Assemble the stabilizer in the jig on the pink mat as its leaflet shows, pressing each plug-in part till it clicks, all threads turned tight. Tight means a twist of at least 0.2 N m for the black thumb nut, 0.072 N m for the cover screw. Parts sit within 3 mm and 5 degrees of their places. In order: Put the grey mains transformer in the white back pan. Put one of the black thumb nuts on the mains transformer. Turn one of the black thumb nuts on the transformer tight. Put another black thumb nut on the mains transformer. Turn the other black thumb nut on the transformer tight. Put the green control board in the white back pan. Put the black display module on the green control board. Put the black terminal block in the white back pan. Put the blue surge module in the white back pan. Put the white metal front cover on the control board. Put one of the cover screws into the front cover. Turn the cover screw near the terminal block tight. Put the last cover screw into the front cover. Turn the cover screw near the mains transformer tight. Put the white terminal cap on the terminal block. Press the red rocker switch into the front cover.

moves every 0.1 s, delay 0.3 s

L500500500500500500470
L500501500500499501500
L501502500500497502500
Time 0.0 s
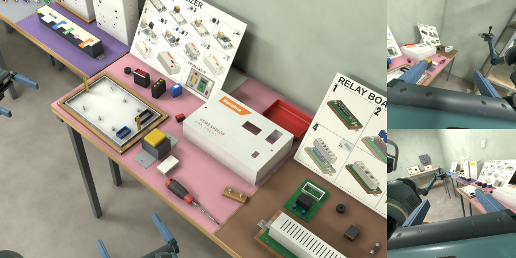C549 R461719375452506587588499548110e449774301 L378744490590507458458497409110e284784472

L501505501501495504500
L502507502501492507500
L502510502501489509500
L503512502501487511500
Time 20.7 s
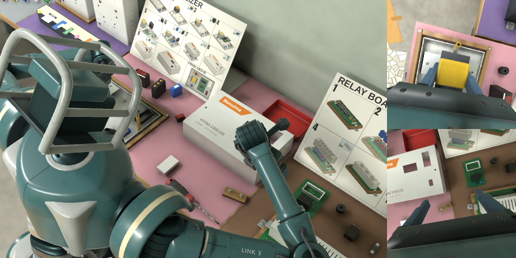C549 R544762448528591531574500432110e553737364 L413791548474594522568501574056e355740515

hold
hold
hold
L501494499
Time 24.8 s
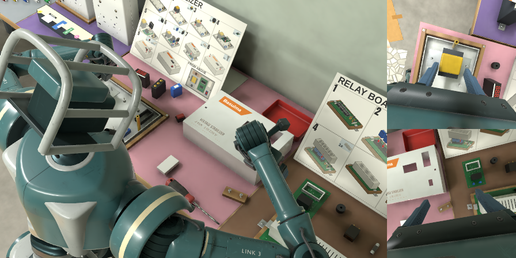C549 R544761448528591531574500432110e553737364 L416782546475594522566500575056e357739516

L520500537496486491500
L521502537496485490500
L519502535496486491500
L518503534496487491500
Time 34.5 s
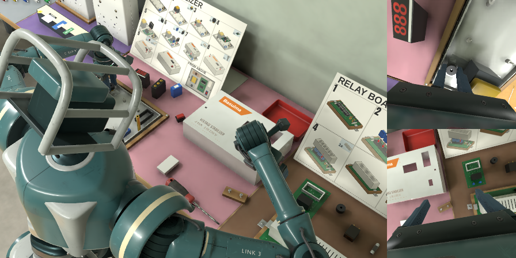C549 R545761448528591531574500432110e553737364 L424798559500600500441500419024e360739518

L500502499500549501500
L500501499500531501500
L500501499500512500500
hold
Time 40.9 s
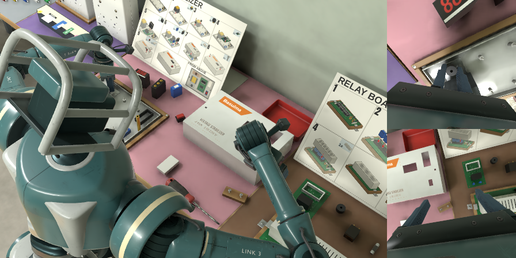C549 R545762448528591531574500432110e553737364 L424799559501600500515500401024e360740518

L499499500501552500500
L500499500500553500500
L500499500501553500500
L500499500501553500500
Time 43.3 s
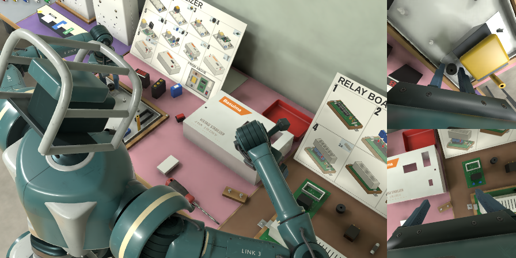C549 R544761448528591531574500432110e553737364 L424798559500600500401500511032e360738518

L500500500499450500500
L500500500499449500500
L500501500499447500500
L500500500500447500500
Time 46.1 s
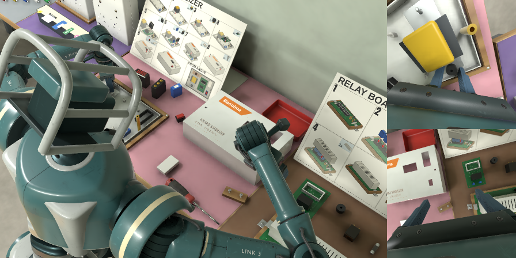C549 R544761448528591531574500432110e553737364 L423799558500600500481500598032e361744516

hold
L500500500500504500500
L500500500500522501500
L500500500500541501500
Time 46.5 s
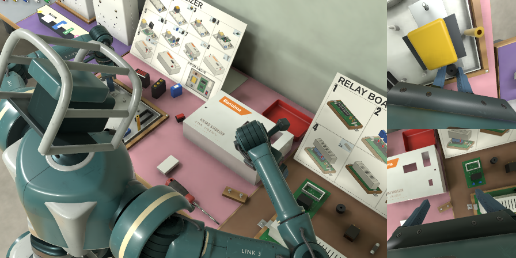C549 R544761448528591531574500432110e553737364 L423799558501600500476500597025e361745516

L500500500501551500500
L500500500501553500500
L500500500501553500500
L500500499501552500500
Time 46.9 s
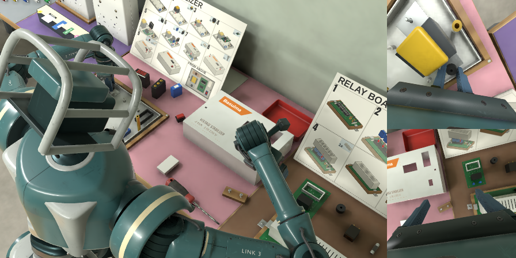C549 R545761448528591531574500432110e553737364 L423799559500600500517500599024e361744517

L500500499501552500500
L500500499501553500500
L500500499501553500500
L500500499501553500500
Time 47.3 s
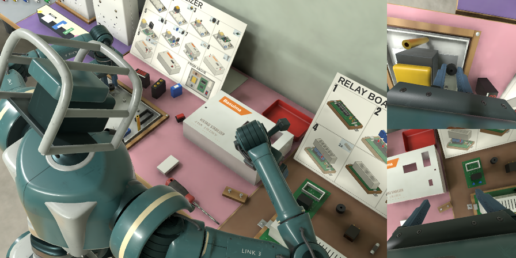C549 R545762448528591531574500432110e553737364 L423799559500600500581500559024e361743517

L500500499501552500500
L500500499500552500500
L500500499500553501500
L499500499501552501500
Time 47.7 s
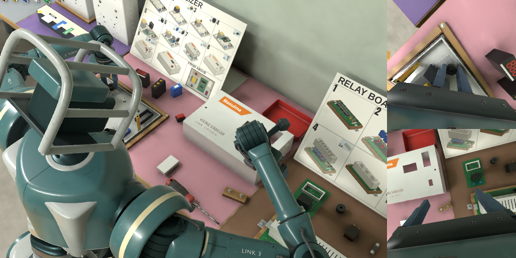C549 R545762448528591531574500432110e553737364 L424799559500600500599500485024e360741517

L499500499501553500500
L499500499501552501500
L499500499501553501500
L499500499501554501500
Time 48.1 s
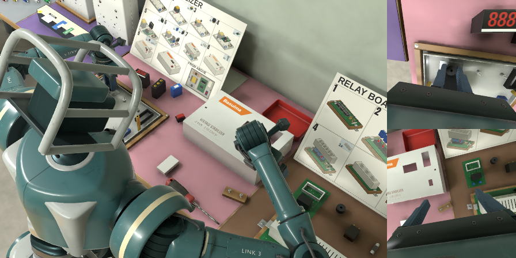C549 R545762448528591531574500432110e553737364 L424799559501600500560500420024e360740518

L499500500501553501500
L499500500501552500500
L499500500501552500500
L499500500501552500500
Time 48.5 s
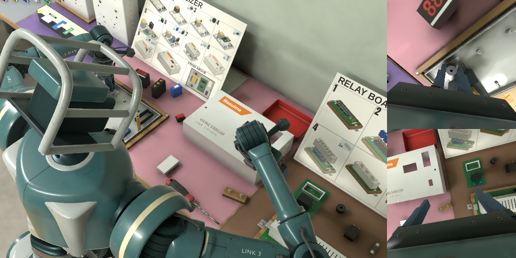C549 R545762448528591531574500432110e553737364 L424799559500600500495500400024e360740518

L499500500501553500500
L500500500501553500500
L500500500501552500500
L500500500501548500500
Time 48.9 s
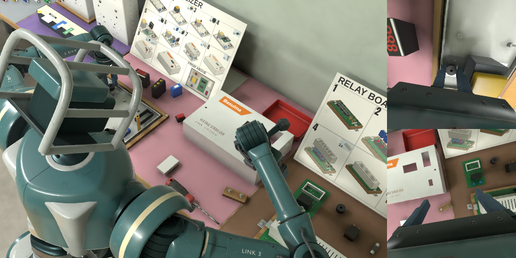C549 R545762448528591531574500432110e553737364 L424799558500600500420500440024e360739518

L500500500501530500500
L500500500501512500500
hold
hold
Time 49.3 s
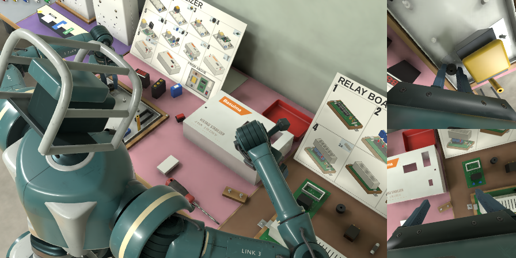C549 R544761448528591531574500432110e553737364 L424799558500600500400500507024e360738518

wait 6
L500501500500500500510
L500501500500500500507
hold
hold
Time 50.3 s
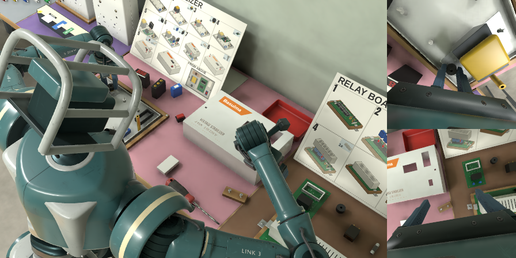C549 R544761448528591531574500432110e553737364 L424799558500600500401500511024e360738518

L500499500500497500500
L500499500499479500500
L500500500499459500500
L500501500499449500500
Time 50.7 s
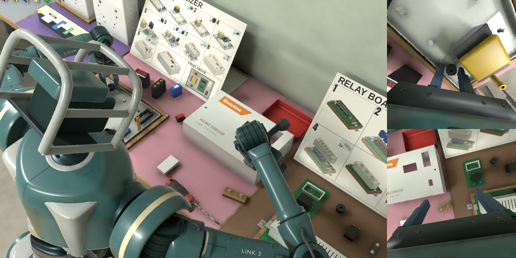C549 R544761448528591531574500432110e553737364 L424799558500600500401500511031e360738518

L500500500500448500500
L500500500500447500500
L500500500499447500500
L500500500499448499500
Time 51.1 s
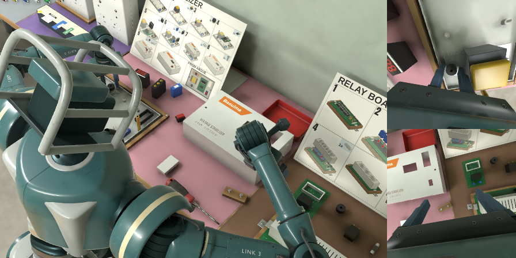C549 R544761448528591531574500432110e553737364 L424799559500600500412500453031e360739518

L500500500500448499500
L500500500500448500500
L500500500499448500500
L500500500499448500500
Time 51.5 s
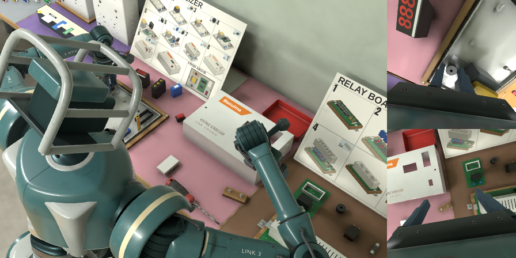C549 R545761448528591531574500432110e553737364 L424799558501600500470500405031e360740518

L500500500499447500500
L500500500500448500500
L500500500500447500500e499499500
L500500500499447499500
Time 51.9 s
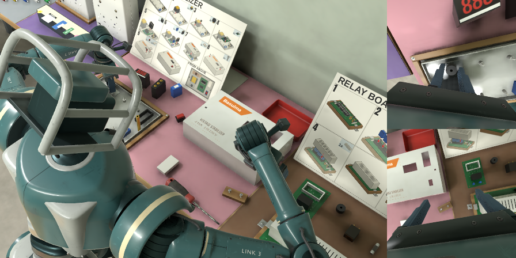C549 R544761448528591531574500432110e553737364 L424799558500600500545500411031e360741518

L500500500499448499500
L500500500499448500500
L500500500499448500500
L500500500500447500500
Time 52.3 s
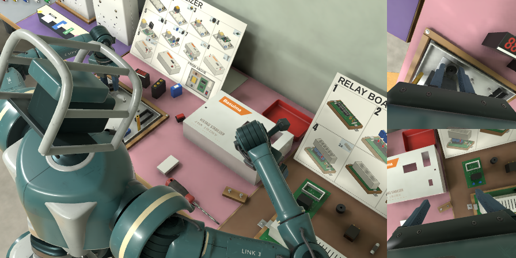C549 R545762448528591531574500432110e553737364 L424799558501600500595499469031e360741517

L500500500500448500500
L500500500499448500500
L500500500499448500500
L500500500499448500500
